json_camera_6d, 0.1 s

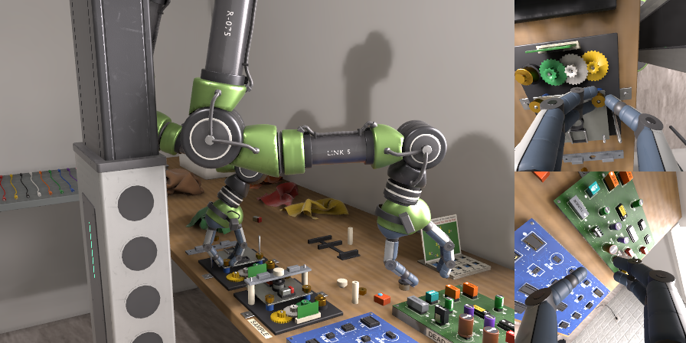R 302 180 907, 43 89 19, 90 -40 -18, 37, tips 0 -28 145, 12 27 146, -12 26 146. L -78 217 1257, 2 97 22, -96 8 -26, 10, tips 0 14 146, 12 -12 146, -12 -13 147. Base. Camera 1330, -2 -97 -22
{"right": {"position": [0.302, 0.180, 0.907], "rotation": [0.082, -0.246, 0.966, 0.901, -0.395, -0.177], "gripper": 0.037, "thumb": [0.000, -0.028, 0.145], "index": [0.012, 0.027, 0.146], "middle": [-0.012, 0.026, 0.146]}, "left": {"position": [-0.078, 0.217, 1.257], "rotation": [0.270, 0.211, -0.939, -0.963, 0.075, -0.260], "gripper": 0.010, "thumb": [0.000, 0.014, 0.146], "index": [0.012, -0.012, 0.146], "middle": [-0.012, -0.013, 0.147]}, "base": [0.000, 0.000, 0.000]}

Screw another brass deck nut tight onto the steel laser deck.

{"right": {"position": [0.302, 0.180, 0.907], "rotation": [0.082, -0.245, 0.966, 0.901, -0.396, -0.177], "gripper": 0.037, "thumb": [0.000, -0.028, 0.145], "index": [0.012, 0.027, 0.147], "middle": [-0.012, 0.027, 0.146]}, "left": {"position": [-0.077, 0.217, 1.256], "rotation": [0.685, 0.152, -0.712, -0.728, 0.163, -0.665], "gripper": 0.015, "thumb": [0.000, 0.017, 0.146], "index": [0.012, -0.016, 0.146], "middle": [-0.012, -0.016, 0.147]}, "base": [0.000, 0.000, 0.000]}
